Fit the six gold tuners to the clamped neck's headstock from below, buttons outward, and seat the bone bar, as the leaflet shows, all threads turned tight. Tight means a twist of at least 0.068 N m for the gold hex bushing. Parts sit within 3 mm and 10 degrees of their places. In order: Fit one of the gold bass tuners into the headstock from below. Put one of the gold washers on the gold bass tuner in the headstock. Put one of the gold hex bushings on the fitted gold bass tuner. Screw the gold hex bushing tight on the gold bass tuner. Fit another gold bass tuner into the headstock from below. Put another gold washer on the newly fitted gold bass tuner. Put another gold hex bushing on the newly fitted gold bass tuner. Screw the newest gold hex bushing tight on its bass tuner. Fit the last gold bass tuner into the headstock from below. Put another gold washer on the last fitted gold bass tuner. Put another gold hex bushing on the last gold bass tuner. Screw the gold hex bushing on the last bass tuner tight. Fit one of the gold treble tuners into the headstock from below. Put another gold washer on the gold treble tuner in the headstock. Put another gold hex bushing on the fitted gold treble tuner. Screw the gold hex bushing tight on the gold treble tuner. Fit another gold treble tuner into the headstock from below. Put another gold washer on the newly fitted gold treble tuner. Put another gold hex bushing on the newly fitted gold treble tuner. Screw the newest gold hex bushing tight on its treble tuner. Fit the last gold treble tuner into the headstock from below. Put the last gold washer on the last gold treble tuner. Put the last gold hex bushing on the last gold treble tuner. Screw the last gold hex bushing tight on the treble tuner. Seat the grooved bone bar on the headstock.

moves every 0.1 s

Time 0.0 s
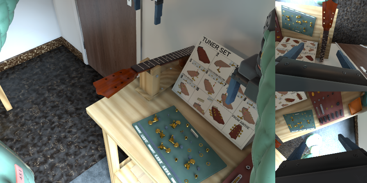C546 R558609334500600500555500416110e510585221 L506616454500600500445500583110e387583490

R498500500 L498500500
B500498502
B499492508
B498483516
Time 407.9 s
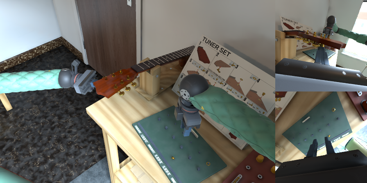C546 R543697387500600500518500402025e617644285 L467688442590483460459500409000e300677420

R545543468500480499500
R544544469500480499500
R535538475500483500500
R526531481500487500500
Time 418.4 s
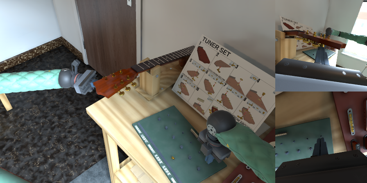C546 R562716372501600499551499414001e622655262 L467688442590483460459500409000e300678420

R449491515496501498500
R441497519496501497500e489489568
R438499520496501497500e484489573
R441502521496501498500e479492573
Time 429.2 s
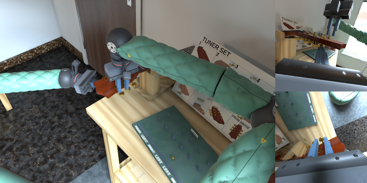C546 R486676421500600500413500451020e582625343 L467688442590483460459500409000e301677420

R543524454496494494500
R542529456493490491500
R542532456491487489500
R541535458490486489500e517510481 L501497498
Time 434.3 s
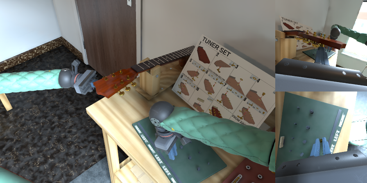C546 R532719378520597487446500416011e610635302 L467688442590483460459500409000e301678420

R500501499515500524500
R500501499515500524500
R500500499515501524500 L501497498
R500501499515500524500e513529446
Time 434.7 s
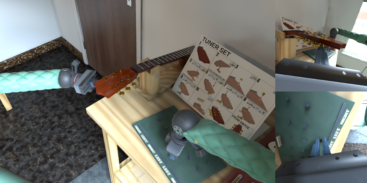C546 R531719378487599508446500416011e619647278 L467688442590483460459500409000e300677420

R499502499515500524500
R499501499515500524500 L500497499
R500501499514500523500
R501501499514500521500
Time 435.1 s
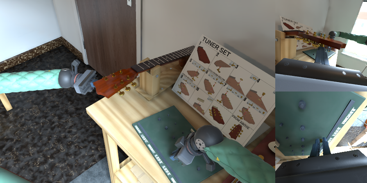C546 R531719378456586527447500416011e622659257 L467688442590483460459500409000e300677420

R500503499510501516500
R500505499506501509500
R499506500503500504500
R499506499
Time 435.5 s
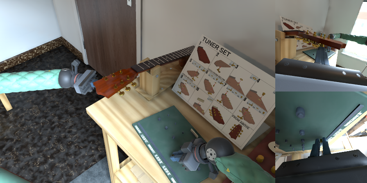C546 R531720378444575536446500416011e622664248 L467688442590483460459500409000e301677420

R499506499
hold
R500502499
hold
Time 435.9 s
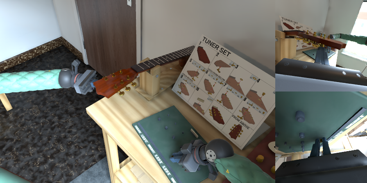C546 R531722378444575536446500416011e622665248 L467688442590483460459500409000e301677420

hold
hold
R499500499503500505500
R499499499506500509500
R500500499505500508500
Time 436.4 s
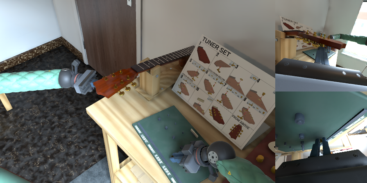C546 R531722378440570539446500416011e622667246 L467688442590483460459500409000e301677420

R500500499
hold
hold
R500500499500500500511
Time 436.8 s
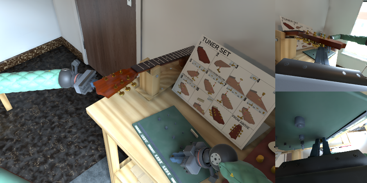C546 R531722378437567540446500416011e622668244 L467688442590483460459500409000e301677420

hold
hold
hold
hold
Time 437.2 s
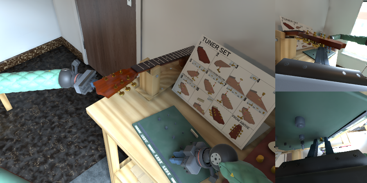C546 R531722378437567540446500416022e622668244 L467688442590483460459500409000e301677420

hold
R499500499
R499498499e501495504
R500493498499500498500
R501487498498500494500
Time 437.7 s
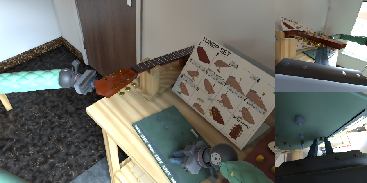C546 R531721378438567540446500416022e622666245 L467688442590483460459500409000e301678420

R501484497492498485500e501490523
R501486497484496472500e501482549
R501493499480495463500e497470574
R499501501479495461500
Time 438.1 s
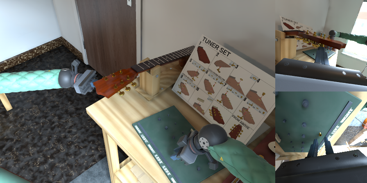C546 R532715377463590523450502413022e622658260 L467688442590483460459500409000e301677420

R498506501480496465500e488476585
R498506501485497475500e488491566
R499505499491498485500e490498543
R500503498496499493500
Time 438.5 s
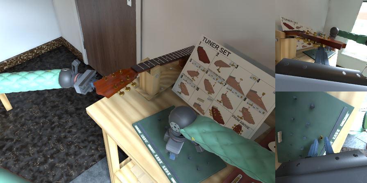C546 R531717378498600501455500411022e618652285 L467688442590483460459500409000e301678420

L501496498
hold
hold
hold
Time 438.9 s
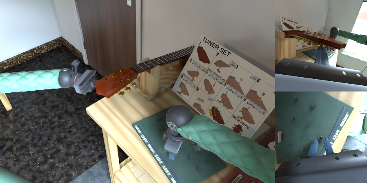C546 R531717378500600500455500411022e618652287 L467688442590483460459500409000e300677420

hold
L500497498
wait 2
L501497498
hold
R500501499500498500500
R500502499500491500500
R500504498500482500500
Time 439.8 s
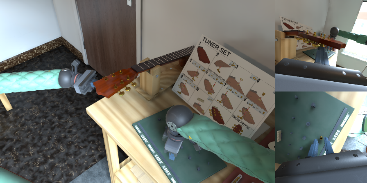C546 R531718378500600500460500409022e618652287 L467688442590483460459500409000e300677420

R501508498500475500500
R501510498500472500500
R500508499500480500500
R500505499500491500500e499501504
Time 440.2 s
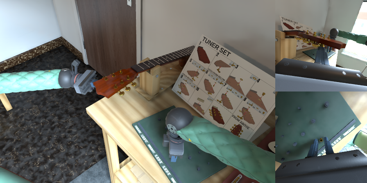C546 R531721378500600500492500400022e618654287 L467688442590483460459500409000e300678420

R500503499e500499502
Re499500503
hold
hold
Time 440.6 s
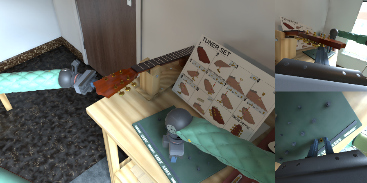C546 R531722378500600499494499400022e618654288 L467688442590483460459500409000e300677420

R500500498501500500479
hold
hold
hold
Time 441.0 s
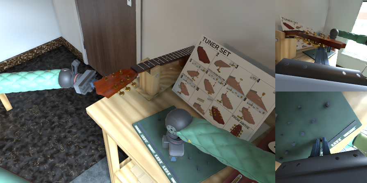C546 R531721378500600500494500400010e618654287 L467688442590483460459500409000e300677420

hold
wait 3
R500497499
R499491500
R492477507
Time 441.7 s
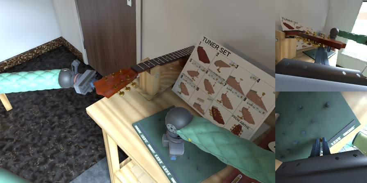C546 R531719378500600500494500400009e618653287 L467688442590483460459500409000e300677420

R483465515e491481525
R473457525500501500500e484474540 L500496499
R466455531e479474549
R461454535e475475554
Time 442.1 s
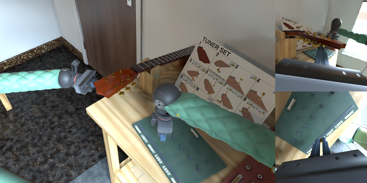C546 R519701390500600500493500400009e612644301 L466688442590483460459500409000e300678420

R460458535500501500500e472476553 L501497498
R460460536e468474552
R459460539
R457462540
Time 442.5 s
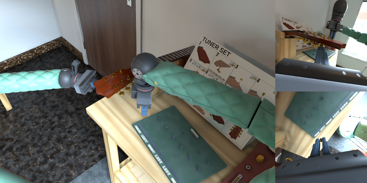C546 R502684406500600499492499400009e600632322 L467688442590483460459500409000e301678420

R457466540501501500500
R456469542e457481548
R456473543501501500500e455483545
R455478544e452488546
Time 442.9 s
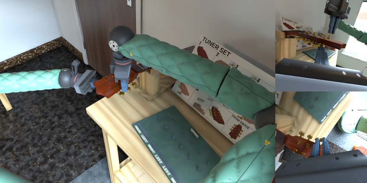C546 R483671424500600499491499400009e583624341 L467688442590483460459500409000e301678420

R453485546e449493546
R458497543501501500500e453500541
R463507539e457506536 L501496498
R479512523
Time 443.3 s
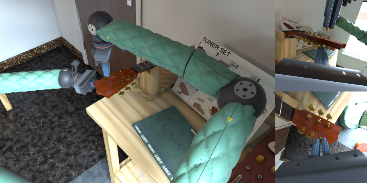C546 R468670440501600499490499401009e563622358 L467688442590483460459500409000e301678420

R493512507
R502508499
R502505498
hold
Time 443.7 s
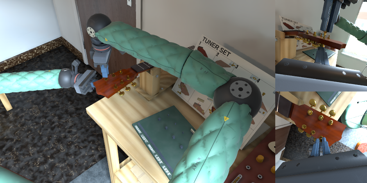C546 R466673443500600500490500401009e562624360 L467688442590483460459500409000e301678420

L500497499
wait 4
R501499498
hold
hold
hold
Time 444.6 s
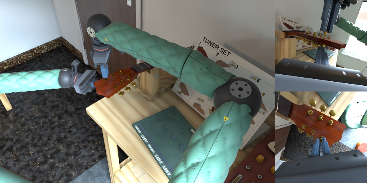C546 R466673443500600500490500401009e562624360 L467688442590483460459500409000e301678420

R501501497500489500500
R501503497500469500500
R502506497500453500500
R501507498499447500500e499518507
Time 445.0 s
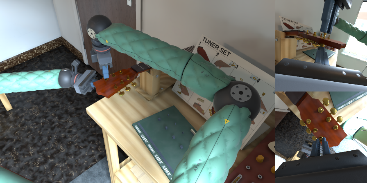C546 R466674442500600501526501403009e563628361 L467688442590483460459500409000e301678420

R501507498499446500500
R501505498500447499500
R501504497500448500500
R501502497500446500500
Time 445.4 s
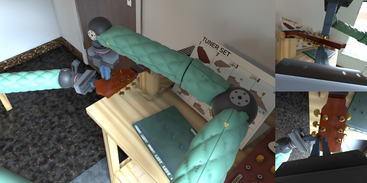C546 R466676442500600500590500456009e563634362 L467688442590483460459500409000e301678420

R502502498500447500500e498513505
R501502498500447499500 L500496498
R501502498500447499500
R501503498500446499500
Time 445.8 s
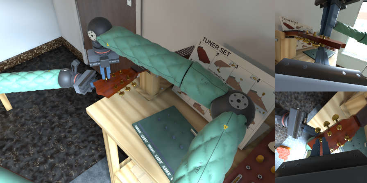C546 R466676442500600500595500531009e564639363 L466688442590483460459500409000e300677420

R501503498500459500500
R501500498500511500500
hold
L501497498
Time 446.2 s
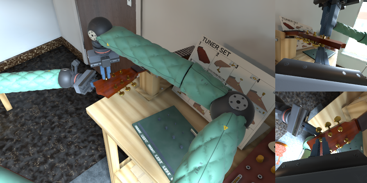C546 R466676442500600500595500531009e564640364 L466688442590483460459500409000e300677420

hold
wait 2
R501500498500500500510
R501500498500500500509
hold
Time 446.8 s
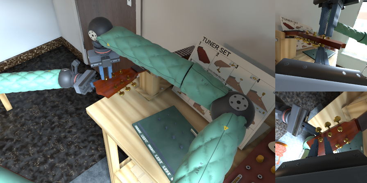C546 R467676442500600500595500531019e564640364 L467688442590483460459500409000e301678420

hold
hold
R500502499
R500503499
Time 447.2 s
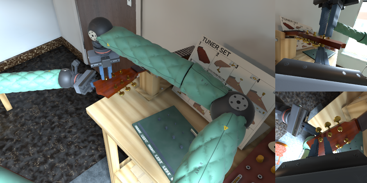C546 R467677442500600500595500531018e564640364 L467688442590483460459500409000e301678420

R500505499
R500505498
R500504498
R500502498
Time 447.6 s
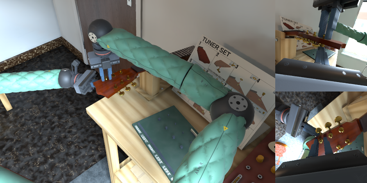C546 R466678442500600500595500531018e564641364 L467688442590483460459500409000e300678420

R500501499
hold
hold
R501500498501500500497
hold
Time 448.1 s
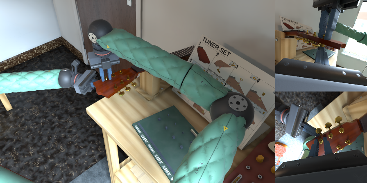C546 R466679443500600500595500531017e564641364 L467688442590483460459500409000e300678420

R500500498
L501496499
hold
hold
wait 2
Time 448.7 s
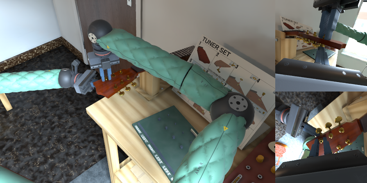C546 R466679442500600500595500531015e564641364 L467688442590483460459500409000e301678420

hold
R501500498500520500500 L501497498
R500500499499539500500e496492501
R500500499499547500500
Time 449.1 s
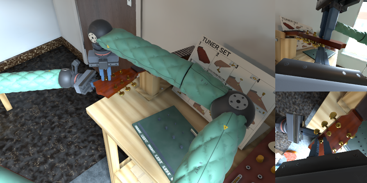C546 R466679443500600500600500496015e564640364 L467688442590483460459500409000e301678420

R500500498500549500500 L500497498
R501500498500548500500
R501500498500546500500
R500500499500529500500
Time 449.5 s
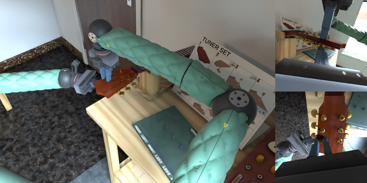C546 R466679443500600499581500441015e563636363 L467688442590483460459500409000e300678420

R500500498
hold
hold
R500500499500519500500
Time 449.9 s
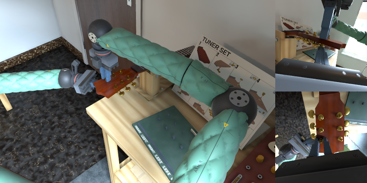C546 R466679442500600499573500432015e563635363 L467688442590483460459500409000e301678420

R500500499501539499500
R500500498501548499500e496488499
R501500498500547500500
R501500499500548500500
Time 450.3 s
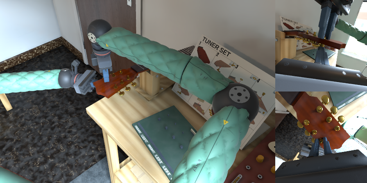C546 R466678443500600500515500401015e563631362 L466688442590483460459500409000e300678420

R500500499500546500500
R500501498500530500500
hold
hold
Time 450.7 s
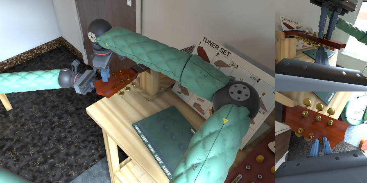C546 R466678443500600499479500402015e562628361 L467688442590483460459500409000e301678420

L501496498
hold
R500498498
R500496498
R500494498
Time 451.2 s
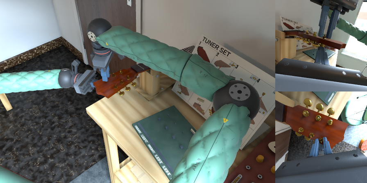C546 R466677443500600499480500402015e562628361 L467688442590483460459500409000e300678420

R501495498
hold
L501497499
hold
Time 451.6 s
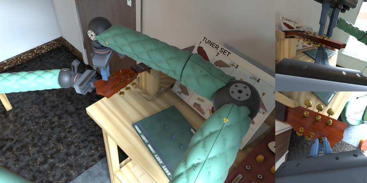C546 R466676442500600500480500402015e562627361 L467688442590483460459500409000e300678420

hold
R500500499500500500485
hold
hold
hold
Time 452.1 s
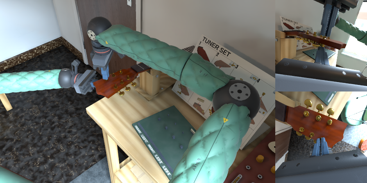C546 R466676443500600499480499402004e562627361 L467688442590483460459500409000e301678420

hold
hold
R501500498501477500512e499506503
R501500498501454500500
R500501498500443500500
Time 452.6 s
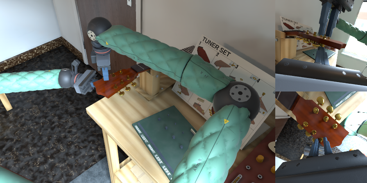C546 R466676442501600500511500401017e563629361 L467688442590483460459500409000e301678420

R500502498500442500500
R500502498500441500500e499517506
R500502499500443500500
R500502498500442500500
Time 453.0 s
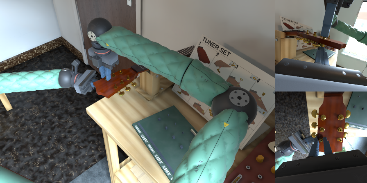C546 R466677443500600500587500450016e563635363 L467688442590483460459500409000e301678420

R500503498500440500500
R501501499500442500500e498512504
R500501499500445500500 L500496498
R500500498500464500500
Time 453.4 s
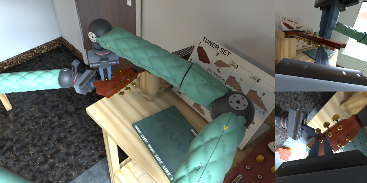C546 R466678443500600500597500526016e563640364 L466688442590483460459500409000e301678420

R500500498
hold
hold
R501500498500500500484 L501497498
hold
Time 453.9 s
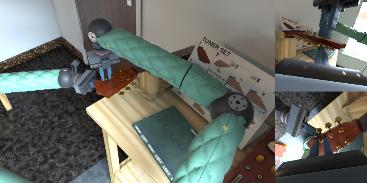C546 R466678442500600500595500531010e563641364 L466688442590483460459500409000e300678420

hold
hold
R500500499500512500500
R500500499500533500500
